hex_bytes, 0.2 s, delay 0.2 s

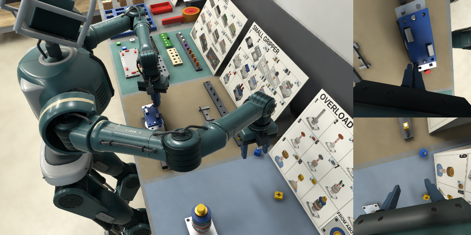R 198 830 684, 0 100 -1, 97 0 26, 63. L -140 848 981, 3 100 3, -97 2 25, 4. Base. Camera 938, -5 69 72, 100 7 0

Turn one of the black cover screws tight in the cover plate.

8008008008008008006E280C7FB8077F97FB967FFF800800800
